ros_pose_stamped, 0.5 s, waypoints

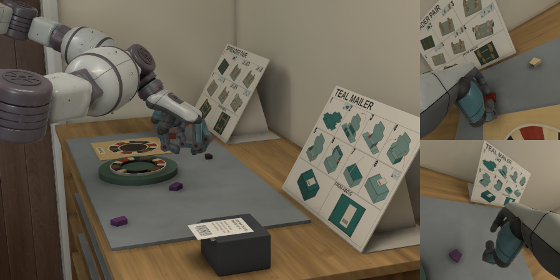R 733 -105 1012, 1 0 -100, 91 -41 1, 14, tips 24 34 133, 26 82 136, 9 54 93. L 732 475 906, -1 0 -100, -90 -43 0, 7, tips 24 -37 133, 27 -74 135, 9 -54 91. Base. Camera 610 -1756 1506, 11 96 -27, 99 -12 -2
right_pose: {position: {x: 0.7327, y: -0.1048, z: 1.0117}, orientation: {x: 0.841, y: 0.541, z: 0.005, w: 0.000}}
right_gripper: {position: 0.0137}
right_thumb: {thumb_x: 0.0243, thumb_y: 0.0340, thumb_z: 0.1335}
right_index: {index_x: 0.0259, index_y: 0.0821, index_z: 0.1356}
right_middle: {middle_x: 0.0088, middle_y: 0.0543, middle_z: 0.0926}
left_pose: {position: {x: 0.7325, y: 0.4753, z: 0.9059}, orientation: {x: -0.845, y: 0.536, z: 0.003, w: 0.000}}
left_gripper: {position: 0.0069}
left_thumb: {thumb_x: 0.0242, thumb_y: -0.0371, thumb_z: 0.1330}
left_index: {index_x: 0.0269, index_y: -0.0745, index_z: 0.1350}
left_middle: {middle_x: 0.0089, middle_y: -0.0544, middle_z: 0.0912}
base: {forward: 0.0000, left: 0.0000, turn_left: 0.000}

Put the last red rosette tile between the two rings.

right_pose: {position: {x: 0.7329, y: -0.1042, z: 1.0120}, orientation: {x: 0.841, y: 0.541, z: 0.005, w: 0.000}}
right_thumb: {thumb_x: 0.0244, thumb_y: 0.0343, thumb_z: 0.1335}
right_index: {index_x: 0.0260, index_y: 0.0821, index_z: 0.1357}
right_middle: {middle_x: 0.0090, middle_y: 0.0539, middle_z: 0.0914}
left_pose: {position: {x: 0.7293, y: 0.4641, z: 0.9389}, orientation: {x: -0.844, y: 0.536, z: 0.003, w: 0.001}}
left_gripper: {position: 0.0000}
left_thumb: {thumb_x: 0.0243, thumb_y: -0.0411, thumb_z: 0.1322}
left_index: {index_x: 0.0270, index_y: -0.0705, index_z: 0.1342}
left_middle: {middle_x: 0.0089, middle_y: -0.0538, middle_z: 0.0835}
base: {forward: -0.0004, left: 0.0002, turn_left: 0.000}
